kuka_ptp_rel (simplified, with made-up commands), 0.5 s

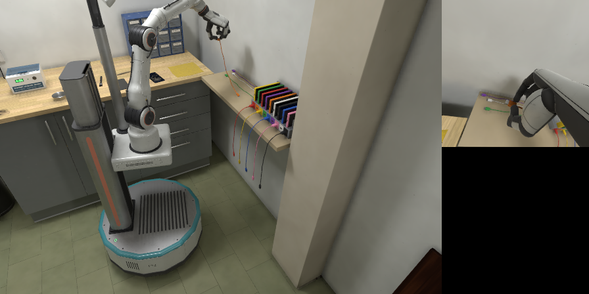R joints -50 11 71 -49 79 36, 533 453 1165, 5 16 -99, 100 -2 5, 1, tips 25 50 155, 26 81 157, 9 64 89, -14 61 79, -31 59 72. Torso joints 392. Base. Camera 241 -1273 1728, 13 78 -61, 98 -18 -1

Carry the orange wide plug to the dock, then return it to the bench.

PTP_REL {A1 1.48, A2 -0.68, A3 -13.72, A4 -18.52, A5 27.76, A6 -4.72}
GRIP(0.2)
